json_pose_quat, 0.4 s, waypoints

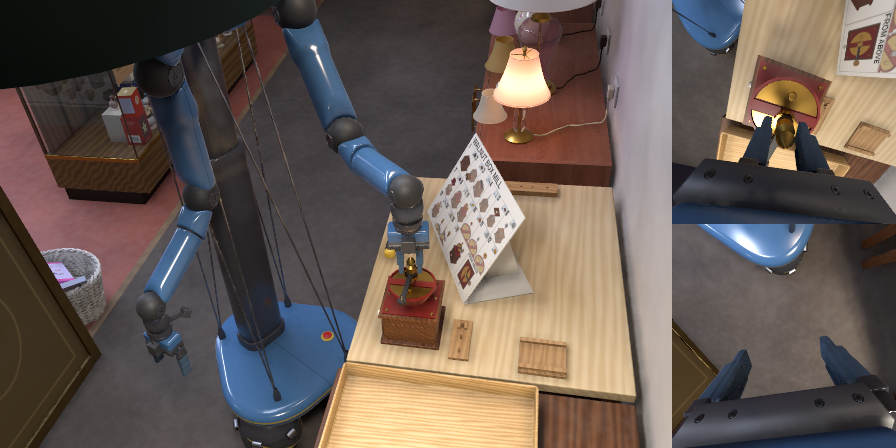R 132 -449 702, 0 0 -100, 98 22 0, 94. L 623 10 1011, 1 0 -100, 78 63 1, 33. Base. Camera 1433 -910 2111, -60 52 -61, 71 70 -10
{"right": {"position": [0.132, -0.449, 0.702], "rotation": [0.001, 0.624, 0.781, -0.001], "gripper": 0.094}, "left": {"position": [0.623, 0.010, 1.011], "rotation": [0.004, 0.431, 0.902, 0.004], "gripper": 0.033}, "base": [0.000, 0.000, 0.000]}

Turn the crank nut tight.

{"right": {"position": [0.132, -0.449, 0.701]}, "left": {"rotation": [0.002, 0.000, 1.000, 0.003]}}
